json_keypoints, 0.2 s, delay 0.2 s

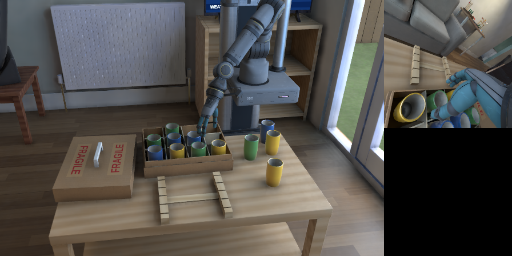R 469 -278 612, 1 1 -100, 73 -69 0, 66, tips 12 0 105, 17 78 106, 3 78 106. Base. Camera 1572 -478 1256, -86 11 -49, 12 99 0
{"arm": {"points": [468.3, -278.5, 732.0, 437.9, -248.3, 612.0, 500.3, -307.0, 612.0], "thumb": [12.3, 0.1, 104.7], "index": [17.5, 78.4, 105.7], "middle": [3.3, 78.4, 105.7]}, "base": [0.0, 0.0, 0.000]}

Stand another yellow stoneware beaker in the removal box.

{"arm": {"points": [532.7, -178.4, 731.8, 502.4, -148.1, 611.8, 564.8, -206.8, 611.8], "thumb": [12.4, 0.2, 104.8], "index": [17.4, 78.4, 105.7], "middle": [3.4, 78.6, 105.7]}, "base": [0.0, 0.1, 0.000]}
